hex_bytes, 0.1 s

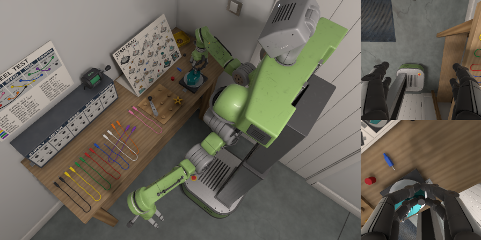R 163 1227 1024, 0 100 -1, 93 1 36, 0, tips 18 -7 144, 18 6 143, -18 15 146, -18 -14 146. L -94 1157 166, 0 100 1, -79 -1 62, 126, tips 18 74 147, 18 -74 147, -18 -74 147, -18 74 147. Base. Camera 1309, 4 88 47, 100 -4 0

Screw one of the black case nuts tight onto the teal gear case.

7F48367F7802804AC5FFF800800800800800800800800800800800800800800800800800800000800800800800800800800800800800800800800800800
